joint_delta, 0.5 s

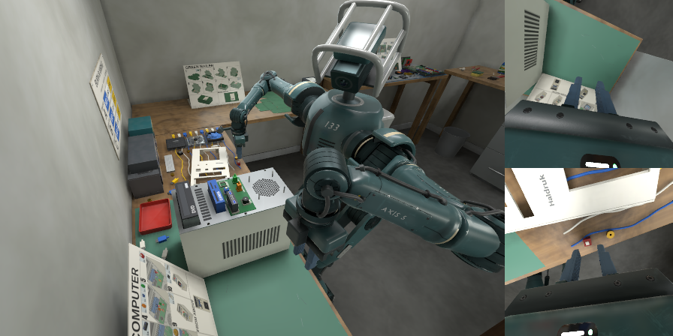R joints 86 92 -104 132 -102 77 52, 290 -361 65, 0 0 -100, -17 -99 0, 32. L joints 126 71 -101 99 106 -111 39, 400 390 326, 0 0 -100, -14 99 0, 27. Torso joints 339. Base. Camera 607 616 759, -30 -74 -60, -93 36 2

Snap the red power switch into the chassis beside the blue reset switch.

R451462468468448435523500 B500500500
